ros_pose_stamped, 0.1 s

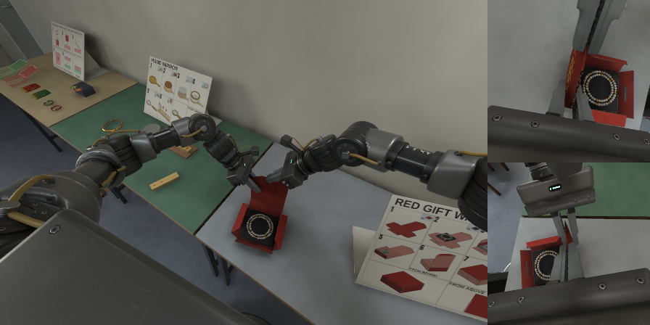R 534 149 181, -9 63 -77, 99 14 0, 2. L 529 189 113, 9 -64 -77, -99 -14 0, 12. Base. Camera 120 36 726, 59 30 -75, 46 -89 0
right_pose: {position: {x: 0.5336, y: 0.1492, z: 0.1807}, orientation: {x: -0.616, y: -0.711, z: -0.223, w: 0.257}}
right_gripper: {position: 0.0018}
left_pose: {position: {x: 0.5285, y: 0.1895, z: 0.1127}, orientation: {x: 0.710, y: -0.617, z: 0.258, w: 0.224}}
left_gripper: {position: 0.0123}
base: {forward: 0.0000, left: 0.0000, turn_left: 0.000}

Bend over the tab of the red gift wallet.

right_pose: {position: {x: 0.5336, y: 0.1490, z: 0.1808}, orientation: {x: -0.615, y: -0.711, z: -0.223, w: 0.257}}
right_gripper: {position: 0.0000}
left_pose: {position: {x: 0.5286, y: 0.1901, z: 0.1038}, orientation: {x: 0.710, y: -0.616, z: 0.258, w: 0.223}}
base: {forward: 0.0002, left: 0.0000, turn_left: 0.000}
